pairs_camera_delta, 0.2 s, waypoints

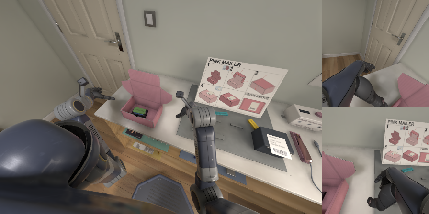R 109 31 587, -42 35 84, 63 -55 55, 29, tips 15 16 124, 15 77 126, 7 43 74, -10 40 66, -22 39 59. L -308 -73 603, 47 -9 88, 80 46 -39, 96, tips 15 12 123, 21 -106 124, 4 -106 125, -13 -107 122, -28 -104 102. Base. Head 22 50. Camera 588, 0 -64 -77

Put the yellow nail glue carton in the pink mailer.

R: position x=+52 y=+3 z=+0 rotation rx=-2.4 ry=+4.5 rz=+2.2 grip=+1 thumb thumb_x=+0 thumb_y=+0 thumb_z=+0 index index_x=+0 index_y=+0 index_z=+0 middle middle_x=+0 middle_y=+0 middle_z=+0 ring ring_x=+0 ring_y=+0 ring_z=+0 little little_x=+0 little_y=+0 little_z=-1 | L: position x=+0 y=+0 z=+0
